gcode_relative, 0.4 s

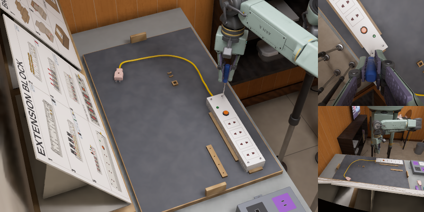R 531 2 152, 7 12 -99, 84 -54 0, 13. Base. Camera 972 861 1124, -17 -63 -76, -96 28 -2

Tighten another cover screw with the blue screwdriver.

G91 G1 X2.5 Y-1.7 Z-2.0 A-0.1 B0.1 C-40.9 S5.2
